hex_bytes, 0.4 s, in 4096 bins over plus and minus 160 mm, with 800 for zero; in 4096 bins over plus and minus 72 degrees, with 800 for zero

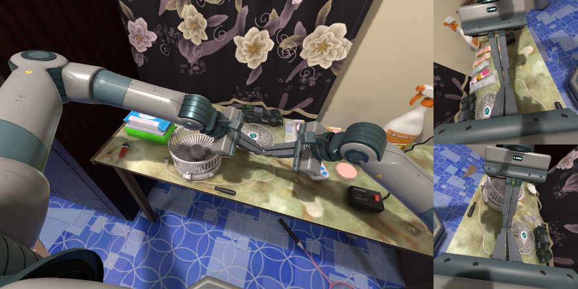R 161 485 401, -52 70 50, 27 -42 87, 4. L 131 489 411, 71 69 13, -26 43 -87, 1. Base. Head 17 48. Camera 614, 0 75 66, 100 0 0

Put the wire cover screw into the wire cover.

7FF7FA7FC7FD8027FCF4C8058018017FD803804E75800800800800800
